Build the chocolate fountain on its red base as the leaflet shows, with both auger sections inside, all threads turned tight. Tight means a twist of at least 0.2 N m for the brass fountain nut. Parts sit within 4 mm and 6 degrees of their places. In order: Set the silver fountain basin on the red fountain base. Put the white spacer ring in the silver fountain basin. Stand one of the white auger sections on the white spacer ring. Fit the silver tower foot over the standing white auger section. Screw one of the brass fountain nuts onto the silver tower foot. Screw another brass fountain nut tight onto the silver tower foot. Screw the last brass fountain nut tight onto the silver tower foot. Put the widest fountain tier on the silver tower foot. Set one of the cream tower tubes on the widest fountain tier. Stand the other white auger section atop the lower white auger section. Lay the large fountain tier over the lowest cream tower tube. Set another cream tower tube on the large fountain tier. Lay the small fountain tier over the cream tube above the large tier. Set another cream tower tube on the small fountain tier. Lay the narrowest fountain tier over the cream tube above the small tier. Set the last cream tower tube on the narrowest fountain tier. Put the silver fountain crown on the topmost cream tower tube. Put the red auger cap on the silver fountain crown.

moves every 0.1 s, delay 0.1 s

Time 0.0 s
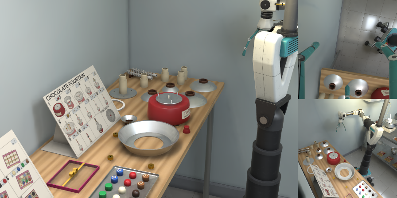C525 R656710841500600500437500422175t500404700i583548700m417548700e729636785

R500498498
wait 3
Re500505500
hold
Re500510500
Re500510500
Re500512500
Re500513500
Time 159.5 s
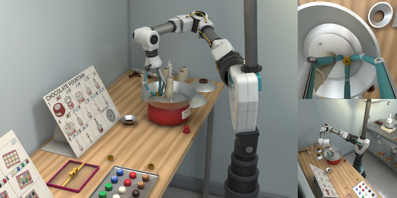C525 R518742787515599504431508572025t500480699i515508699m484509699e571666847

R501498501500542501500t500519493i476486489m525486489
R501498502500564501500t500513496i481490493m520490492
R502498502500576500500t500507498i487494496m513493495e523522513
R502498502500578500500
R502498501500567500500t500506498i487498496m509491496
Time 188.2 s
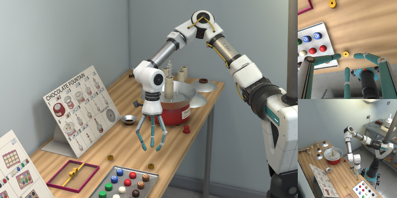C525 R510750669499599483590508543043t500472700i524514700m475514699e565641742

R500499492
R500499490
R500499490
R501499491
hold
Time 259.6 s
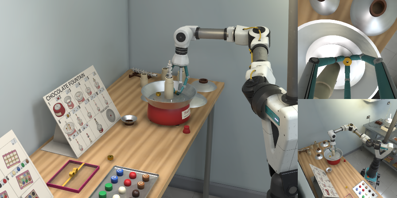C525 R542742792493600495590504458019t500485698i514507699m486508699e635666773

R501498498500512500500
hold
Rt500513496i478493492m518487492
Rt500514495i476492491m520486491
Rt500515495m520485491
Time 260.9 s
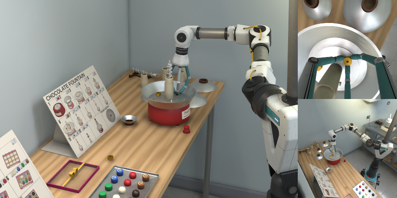C525 R542742792492600497583505444024t500483699i517508699m484510699e635664772

hold
Ri502502500
Rt500498500m498501500
Rt500497500i501502500
hold
hold
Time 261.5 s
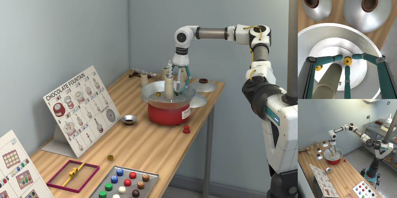C525 R542742792492600497583505444033t500477699i520512699m480512699e635665772

Rt500499501m499500501
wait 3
R501498500499488502500t500501500i499500500m502499500
R501498501498475503500m501500500
R501499501498462503500
R500499501499455502500e490517507
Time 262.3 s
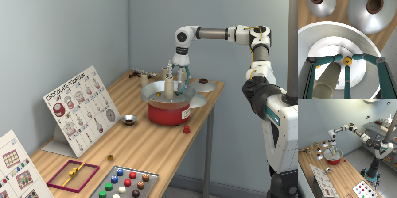C525 R542742792491599494590505457032t500477700i519512699m481511700e636665772

R499499499501452500500
R499498499503454498500t500503500i498499500m503498500
R500498498503466498500t500505500i497497500m505497500
Rt500505500i497497500
Rt500504500i496498500m503498500
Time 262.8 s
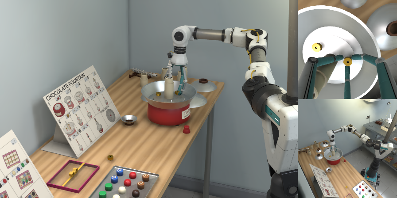C525 R542742792496600492599505511026t500481700i517510699m484510700e632669774

Rt500503499i497498499m505497498
Rt500507497i490495496m512493495
R501499499500501500500t500509496i488493495m514492494
R501498499500505500500t500510497i486493495m515491494
R502498499500510500500t500513496i482491493m520488492
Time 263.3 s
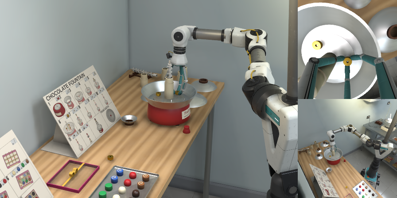C525 R542742792497600492599504515019t500485698i515508698m486508699e632670774

R502498499500514500500t500515494i478489491m523486490
R502498499500517500500i478490491
R502498499500518501500t500514495i479492492m521486491
R502498499500518501500i478492492m521485490
R502498499500518501500t500515495i476492491m522483489e502502500
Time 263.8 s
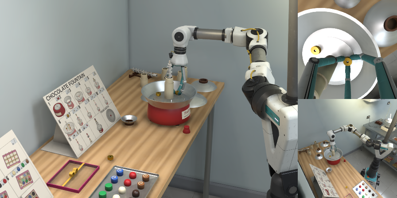C525 R542742792495600493600504496018t500486698i515506698m487509699e632668774

R502498499500518500500
R502498499500518500500
R502498498500518500500i475493491
R502498498500517500500
R502498498500517500500
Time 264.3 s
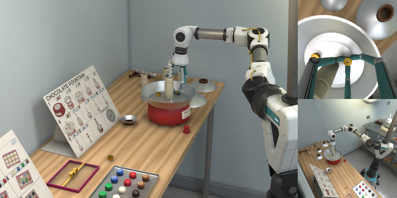C525 R542742792494600494596505473018t500486698i515506698m487509699e634668773

R502498498500518500500
R501497498500518500500i474494491m521482490
R501497498500518500500
R501498499500517501500
R501498499500513501500i477490490m519481490
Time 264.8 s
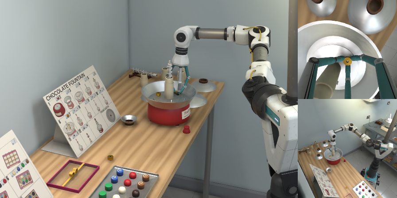C525 R542742792493600496587504452018t500485698i513509698m488509699e635666773

hold
Ri478490491m518481490
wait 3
Rt500508497i488495496m509490496
Rt500500499i500500501m500500501
Rt500499500i501501500m499500500
Rt500499500i501501500m499500500
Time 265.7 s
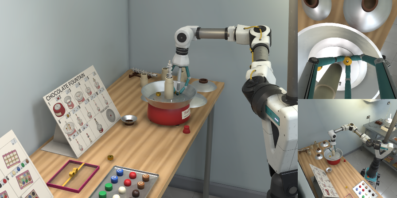C525 R542742792492600496583505444020t500485698i515509699m487510699e635665772

Rt500498500i501501499m498500499
Rt500497500i502501499m498500499
Rt500497500m497501499
Ri501501500m498501500
Rt500498501i501501501m497501501
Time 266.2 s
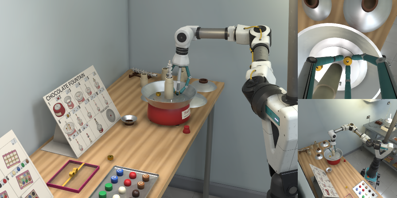C525 R542742792492600496583505444027t500480698i517511698m484512698e635665772

Rt500497501i502501501m497500501
hold
hold
Rm499500500
hold
R502498499i501500500
Rt500499500
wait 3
R501498499499487501500t500501500i499499500m502498499
R501498500498474503500t500506498i493496498m508495497e498514505
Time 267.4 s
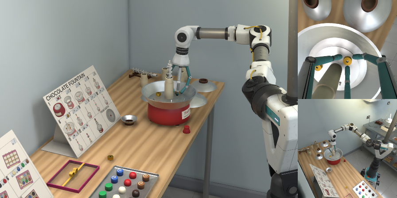C525 R542742792492600496583505444034t500477699i520512699m480512699e636665772

R500499501498462503500t500501500i499499500m502499500
R500499501499455502500t500505499i493496499m507496499
R499499500501452500500t500497502i504502502m495503502
R499499499503454498500t500500501i501500501m500500501
R499498498503466498500t500502501i503501501m498502501
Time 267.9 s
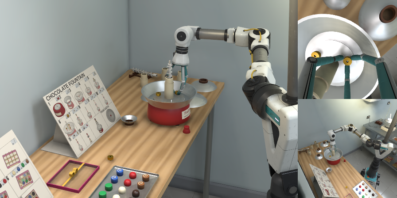C525 R542742792492599491599506486024t500481698i516509699m484508699e634669774

Rt500505500
R501498499t500501500i498499500m502499500
Rt500505498i490495497m510494497
Rt500501500i498499500m502499500
Rt500502499i497499499m504498499
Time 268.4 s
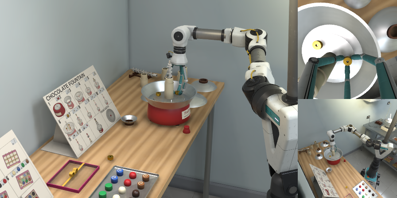C525 R542742792497600492599504515022t500483699i516509699m485509699e631669774

Rt500508498i490494497m512494496
Rt500514495i482490493m519490492
hold
R501498499500501500500t500511496m518491493
R502498499500505500500t500509497i486491494m516492494e499505501
R503498499500510500500
R503498499500514500500m516493494
R502498499500517500500t500510497
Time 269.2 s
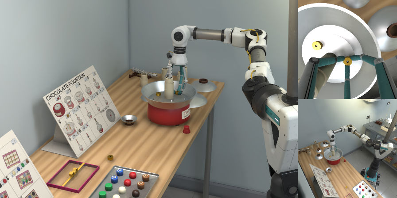C525 R542742792497600492599504512019t500485698i514508699m486508699e632670774

R502498499500518500500
R502498499500518500500t500513496i481492493m517489493
R502498499500517501500t500515495i477492492m518487492
R502498500500518501500t500517494i474491490m519485491
R503498500500518500500t500516494i474492490m518485491
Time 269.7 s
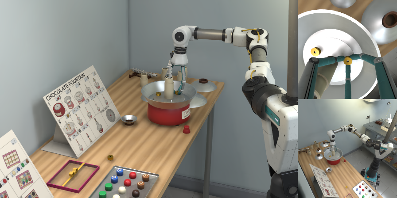C525 R542742792495600493599504489019t500485698i516506699m488509698e633669774

R503498500500518500500i475494491m516484492
R503498499500518500500i475495491
R502498498500518500500
R502498498500518500500i476498492m517481491
R502498498500518500500e501500500
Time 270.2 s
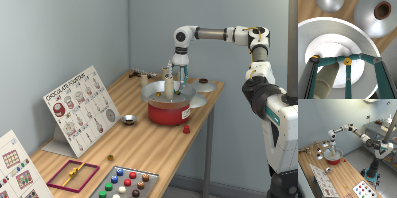C525 R542742792493600494594505467018t500485698i515503698m488511699e635667773

R502498498500518500500t500515495i475501492m515479491
R502498497500517500500i475502492m514477491
R502498497500513500500
Ri475504492m513476491
hold
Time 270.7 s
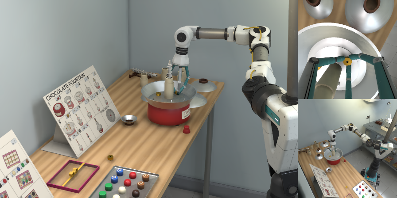C525 R542742792492600496584504447017t500486698i515503698m489511699e635665772

Ri475505492m512475491
Rt501515495
Rt501515495i474505492
Rt500511496i484497495m514487494
Rt500504499i494500499m505495499
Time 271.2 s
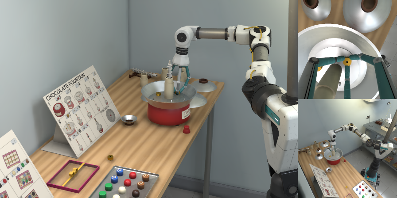C525 R542742792492600496583504444018t500485698i514505698m486508699e636665772

Rt500499500i501500500m500501500
Rt500499500i501501500m499501500
Rt500499500i501502500m498501500
Rt500499500i501502500m498501500
Rt500497500i502503500m497502500
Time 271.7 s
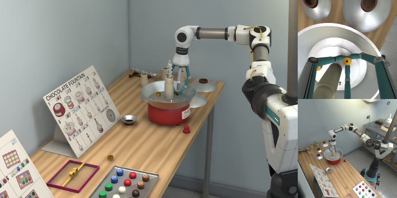C525 R542742792492600496583504444023t500482699i517505699m485510699e636665772

Ri502502499
hold
Rt500499500i501502500m498501500
Rt500498500i501503501
Ri501504501
Rt500498501i501503501m499500500
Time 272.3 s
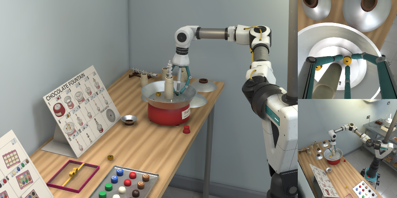C525 R542742792492600496583504444031t500478699i520509698m481512699e636665772

hold
hold
R501498500499487502500t500502500i498499500m502498500
R500498501499474503500t500506498i492496498m508495498
R500499501498462503500t500502500i498499500m502499500
R500499501499455502500t500498501i502501501m498501501e489518507
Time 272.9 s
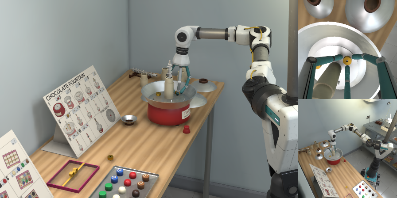C525 R542742792491599494590505457024t500481698i516509698m485509698e636667773

R499499500501452500500t500497501i504502501
R499498499503454499500t500502500i499499500m502499500
R500498499503466498500t500506500i496498500m505498500
Rm505497500
Rt500501500i500501500m501500500
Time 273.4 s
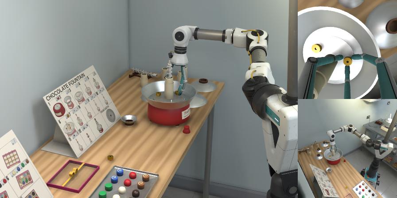C525 R542742792495600491600505508026t500481700i517510699m484509699e632670774

Rt500504498i494497498m506496497
Rt500507497i490494496m510494496
Rt500506498i492495497m509495497
R501498499500505501500t500509497i488493496m513492495
R502498499500510501500t500511497i486492495m516491494
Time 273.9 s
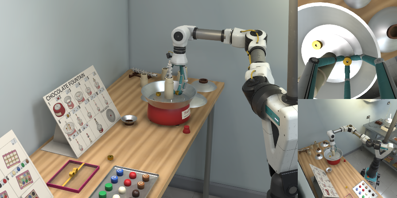C525 R542742792497600492599504516020t500484699i514509699m485508699e631670774

R502498499500515500500
R502498498500517500500m515490494
R502498499500518500500t500510496m514490494
R502498499500518500500t500509497i487494496m512489495
R502498499500518500500t500510496i484494494m513488494
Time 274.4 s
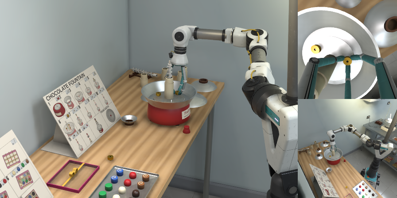C525 R542742792495600493600504496019t500485699i515507699m488510699e633669774

R502498499500518500500t500513495i481494493m515485493
R501498499500518500500t500515495i478493492m516483492
R501498499500518500500t500516494i476493491m516481491e501501500
R502498499500518500500t500517494i474494491m516480491
R502498500500518500500i474495491
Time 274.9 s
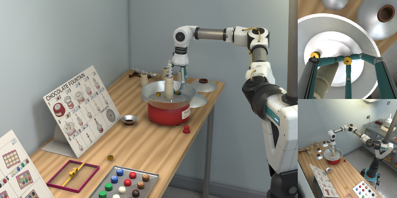C525 R542742792494600494597504475019t500485698i516505698m489510699e634668773

R503498499500518500500i472495490m518486491
R503498499500518500500i472496490
R503498499500518500500
R503498499500517500500
R503498499501513500500i471498490m517484491
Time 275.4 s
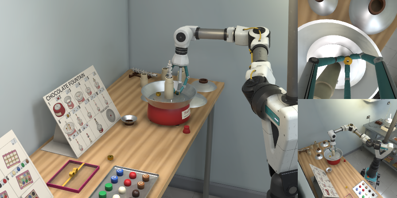C525 R542742792493600495589504454018t500485698i517505698m488507698e635666773

R503498499
R502498498500504500500i471499490m520481490
hold
Rt500517494i472501490m521480489
hold
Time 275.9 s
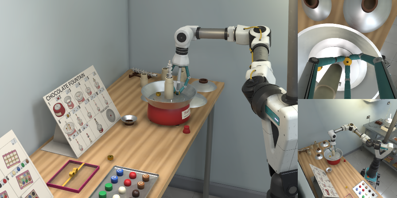C525 R542742792492600496583504444018t500486698i514504698m486508699e635665772

Rt500512496i482495494m516485493
Rt500504499i493500498m505495498
Rt500499500i501500500m499500500
Rt500499500i501501500m499501500
Rt500499500i501502500m498501500
Rt500499500i501502500m498501500
Rt500497500i502502500m497501500
Rt500497499
Ri501501500
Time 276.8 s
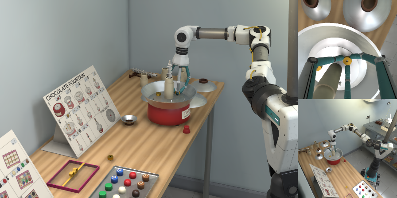C525 R542742792492600496583504444026t500481698i518506698m483510699e635665772

Rt500499500i501503500m498501500
Rt500498502i501504501
Rm498501501
Rt500498501i501502501
hold
Ri500501500
hold
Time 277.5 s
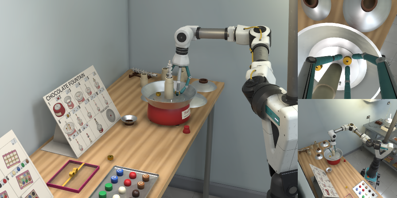C525 R542742792492600496583504444034t500477700i520511699m480512700e635665772

hold
R501498500499487502500t500501500i499500500m501499500
R501498501498474503500
R501499501498462503500e496517506
R500499501499455502500
R499499499501452500500
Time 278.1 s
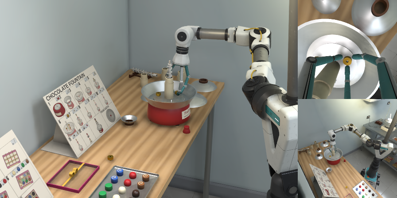C525 R542742792491599492594506467032t500478699i519511699m481511700e636667773

R499499499503454499500t500503500i498499500m503498500
R500498498503466498500t500505500i496498500m505497500
Rt500505500i496498500
R501498499t500504500i496498500m503498500
Rt500504499i494496498m507496498
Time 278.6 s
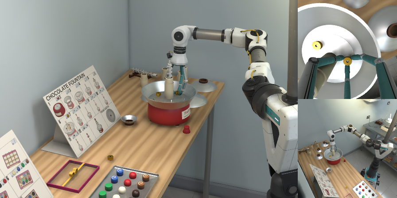C525 R542742792497600492599504514023t500483699i516510700m485509700e632670774

Rt500509496i487492495m514492494
R501498499500501501500t500508497i489493496m513493495
R502498499500505501500t500506497i490495496m511494495
R502498499500510501500t500508498i488494496m513492495
R502498499500514500500t500509497i486493495m514492494
